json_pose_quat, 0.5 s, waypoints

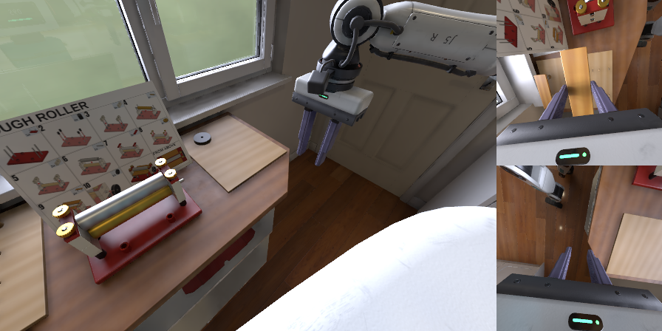R 360 -340 1061, 0 0 -100, 97 23 0, 40. L 510 386 1099, 14 3 -99, -97 -18 -15, 57. Head -30 45. Camera 140 -40 1363, 61 -35 -71, -50 -87 0
{"right": {"position": [0.360, -0.340, 1.061], "rotation": [0.001, 0.619, 0.785, 0.002], "gripper": 0.040}, "left": {"position": [0.510, 0.386, 1.099], "rotation": [0.057, -0.766, 0.639, -0.045], "gripper": 0.057}, "head": [-0.522, 0.785]}

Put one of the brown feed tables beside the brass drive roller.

{"left": {"position": [0.472, 0.190, 1.122], "rotation": [0.081, -0.771, 0.628, -0.065], "gripper": 0.048}, "head": [-0.520, 0.785]}
